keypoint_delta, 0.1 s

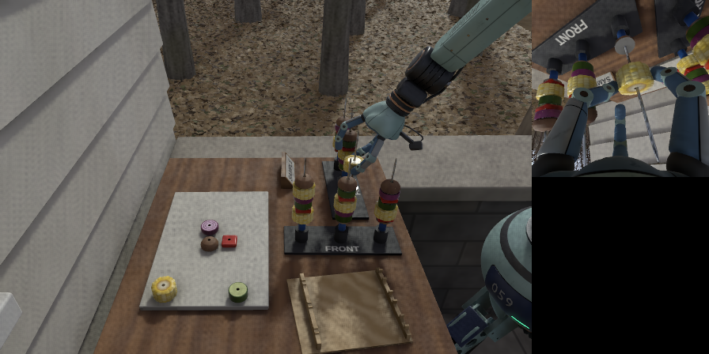R 201 509 822, -52 85 7, -74 -41 -54, 50, tips 0 -9 147, 45 27 148, -33 19 147. Base. Camera 656, -1 57 82, 100 1 0

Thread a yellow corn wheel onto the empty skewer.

R500533501490494492512506508t500502499i496497500m500500500 B500500500
